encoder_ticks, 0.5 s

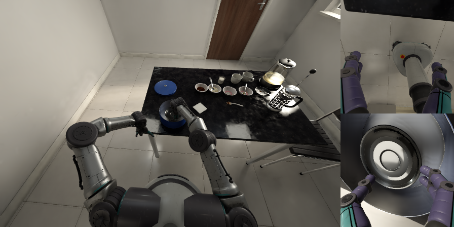R joints 101 -14 45 26 -50 -61 -157, 504 11 93, 35 8 -93, -91 -19 -36, 56, tips 0 -34 96, 8 33 97, -8 33 97. L joints 121 38 44 103 111 62 -40, 348 182 65, 0 0 -100, 0 -100 0, 83, tips 0 50 96, 8 -49 97, -8 -49 97. Torso joints 224. Camera 54 6 694, 60 5 -80, 8 -100 0
3194,1884,2563,2347,1477,1357,263,56,0,-34,96,8,33,97,-8,33,97,3428,2482,2551,3220,3306,2752,1592,83,0,50,96,8,-49,97,-8,-49,97,224

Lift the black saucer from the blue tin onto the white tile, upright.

3129,1867,2544,2305,1470,1389,255,56,0,-34,96,8,34,97,-8,34,97,3428,2482,2551,3221,3305,2752,1592,83,0,50,96,8,-49,97,-8,-49,97,224
